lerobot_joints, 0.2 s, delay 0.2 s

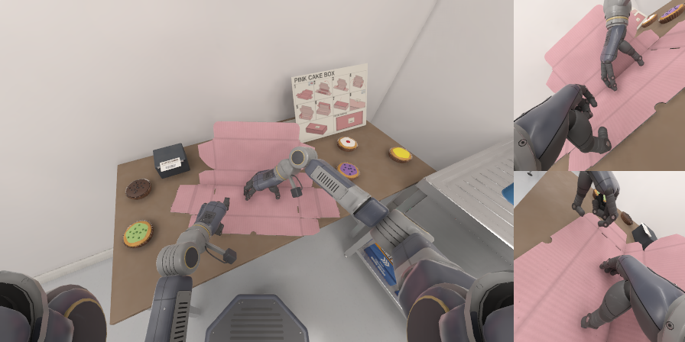R joints 28 51 -72 71 79 -69 -60, 492 -23 15, 2 3 -100, -1 100 3, 96, tips 15 -11 123, 21 106 124, 4 106 125, -13 107 122, -28 104 102. L joints 24 -30 -26 123 11 -41 -28, 395 108 41, 36 -9 -93, -90 24 -37, 27, tips 16 -18 106, 16 -76 108, 6 -44 74, -10 -40 66, -21 -39 60. Torso joints 573. Base. Head 0 50. Camera 108 -1 630, 64 0 -77, 0 -100 0
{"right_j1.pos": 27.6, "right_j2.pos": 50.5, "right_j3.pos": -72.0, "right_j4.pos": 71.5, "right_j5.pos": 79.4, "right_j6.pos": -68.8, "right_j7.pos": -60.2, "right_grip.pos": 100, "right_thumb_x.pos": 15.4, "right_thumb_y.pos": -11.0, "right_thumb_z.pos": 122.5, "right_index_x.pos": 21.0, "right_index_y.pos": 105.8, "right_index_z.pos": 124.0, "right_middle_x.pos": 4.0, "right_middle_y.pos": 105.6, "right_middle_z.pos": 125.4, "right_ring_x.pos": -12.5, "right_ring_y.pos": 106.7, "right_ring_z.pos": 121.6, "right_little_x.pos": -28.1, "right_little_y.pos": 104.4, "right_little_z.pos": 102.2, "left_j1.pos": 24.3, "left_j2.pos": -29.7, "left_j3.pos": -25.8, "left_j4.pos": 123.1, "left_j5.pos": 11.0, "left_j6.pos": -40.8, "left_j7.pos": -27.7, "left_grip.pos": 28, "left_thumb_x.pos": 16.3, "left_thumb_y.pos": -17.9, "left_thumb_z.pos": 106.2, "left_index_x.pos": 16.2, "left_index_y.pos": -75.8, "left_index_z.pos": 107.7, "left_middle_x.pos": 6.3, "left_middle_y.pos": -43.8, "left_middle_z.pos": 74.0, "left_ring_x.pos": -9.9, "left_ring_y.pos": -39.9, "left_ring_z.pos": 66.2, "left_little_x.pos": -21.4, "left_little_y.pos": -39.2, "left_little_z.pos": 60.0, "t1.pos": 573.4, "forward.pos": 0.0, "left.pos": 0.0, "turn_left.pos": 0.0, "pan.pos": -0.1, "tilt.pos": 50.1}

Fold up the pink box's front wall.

{"right_j1.pos": 26.9, "right_j2.pos": 50.1, "right_j3.pos": -73.0, "right_j4.pos": 70.3, "right_j5.pos": 78.5, "right_j6.pos": -69.1, "right_j7.pos": -59.8, "right_grip.pos": 100, "right_thumb_x.pos": 18.7, "right_thumb_y.pos": -8.7, "right_thumb_z.pos": 122.9, "right_index_x.pos": 20.9, "right_index_y.pos": 105.8, "right_index_z.pos": 124.0, "right_middle_x.pos": 7.8, "right_middle_y.pos": 103.5, "right_middle_z.pos": 127.4, "right_ring_x.pos": -12.6, "right_ring_y.pos": 106.7, "right_ring_z.pos": 121.6, "right_little_x.pos": -28.2, "right_little_y.pos": 104.3, "right_little_z.pos": 102.2, "left_j1.pos": 24.5, "left_j2.pos": -29.5, "left_j3.pos": -25.9, "left_j4.pos": 123.1, "left_j5.pos": 10.9, "left_j6.pos": -41.1, "left_j7.pos": -27.5, "left_grip.pos": 28, "left_thumb_x.pos": 16.2, "left_thumb_y.pos": -17.7, "left_thumb_z.pos": 106.1, "left_index_x.pos": 16.3, "left_index_y.pos": -75.1, "left_index_z.pos": 107.5, "left_middle_x.pos": 5.8, "left_middle_y.pos": -43.6, "left_middle_z.pos": 74.1, "left_ring_x.pos": -9.7, "left_ring_y.pos": -40.0, "left_ring_z.pos": 66.6, "left_little_x.pos": -21.2, "left_little_y.pos": -39.2, "left_little_z.pos": 60.1, "t1.pos": 572.4, "forward.pos": 0.0, "left.pos": 0.0, "turn_left.pos": 0.0, "pan.pos": 0.1, "tilt.pos": 50.1}
